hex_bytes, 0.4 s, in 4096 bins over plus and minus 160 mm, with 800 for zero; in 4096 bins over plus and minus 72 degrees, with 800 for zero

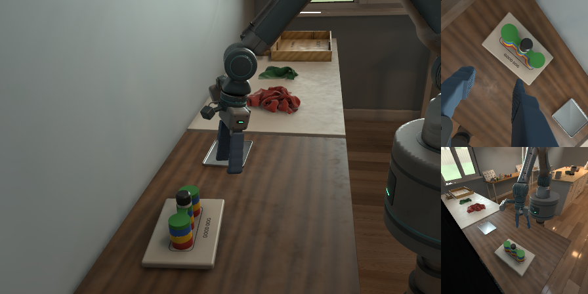R -22 502 932, -20 98 0, -32 -6 95, 70. Base. Camera 725, -3 45 89, 100 6 0

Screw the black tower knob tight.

done
